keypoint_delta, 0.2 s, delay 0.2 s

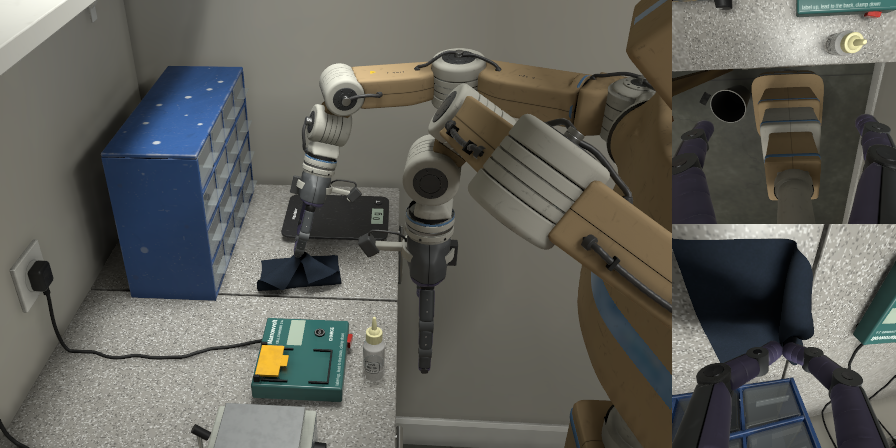R -82 763 1100, -26 92 -30, 6 -30 -95, 0, tips 0 -9 145, 0 6 145. L 107 643 748, 0 100 0, 8 0 100, 126, tips 0 75 146, 0 -74 147. Camera 836, -1 54 84, 100 2 0

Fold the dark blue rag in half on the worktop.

R496525540501496484501494485t500513494i500483491 L500500500500500500500500500
